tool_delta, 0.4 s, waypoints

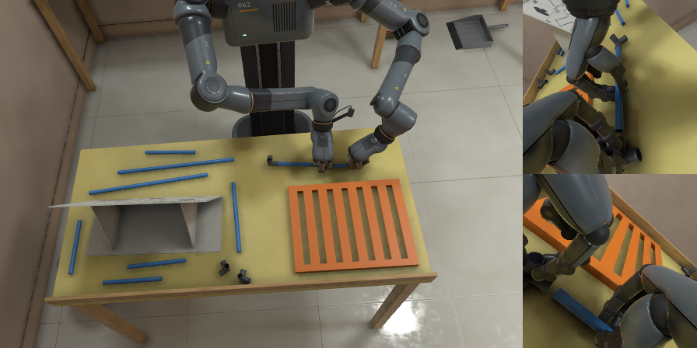R 128 1251 758, -4 100 1, -4 1 -100, 7, tips 17 33 123, 24 57 125, 6 56 124, -14 43 56. L 240 1237 755, 2 100 -2, 94 -1 35, 7, tips 17 -34 123, 24 -57 125, 6 -58 124, -14 -43 57. Base. Camera 2051, -5 86 50, 100 6 0

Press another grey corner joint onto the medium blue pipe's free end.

R501502501500500500493t502518493i499490496m500491496r500500500 L500500502500500504493t502480493i499511496m500510495r500500500 B500500500
